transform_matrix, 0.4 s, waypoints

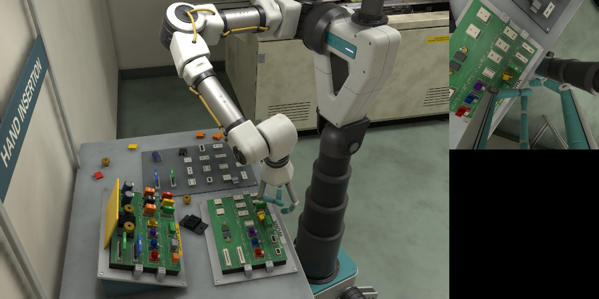R 270 88 65, -17 -13 -98, -97 19 15, 23, tips 0 14 190, 17 10 199, -17 10 200. Base. Camera 757 748 892, -35 -71 -61, -89 45 -1
matrix: -0.169 -0.971 -0.172 0.270 -0.973 0.192 -0.126 0.088 0.155 0.146 -0.977 0.065; gripper: 0.023; thumb: 0.000 0.014 0.190; index: 0.017 0.010 0.199; middle: -0.017 0.010 0.200
base: 0.000 0.000 0.000

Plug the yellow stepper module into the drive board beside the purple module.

matrix: -0.549 -0.834 -0.059 0.287 -0.833 0.552 -0.039 0.088 0.065 0.028 -0.998 0.075; index: 0.017 0.010 0.200
